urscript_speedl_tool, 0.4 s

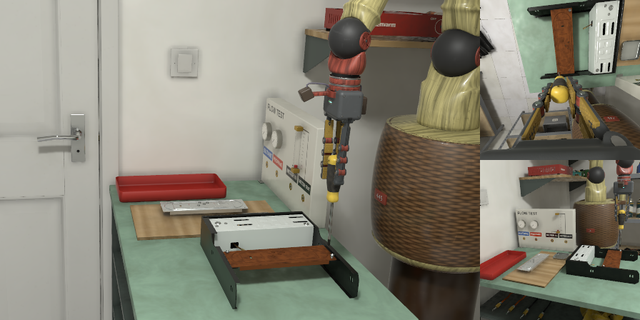R 222 366 1226, 0 100 0, -21 0 98, 31. Camera 620, 1 27 96, 100 -5 0

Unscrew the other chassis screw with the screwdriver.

speedl(in_tool([0.074, 0.005, 0.000, 0.00, 0.00, 1.93]), a=5)
rq_move(213)
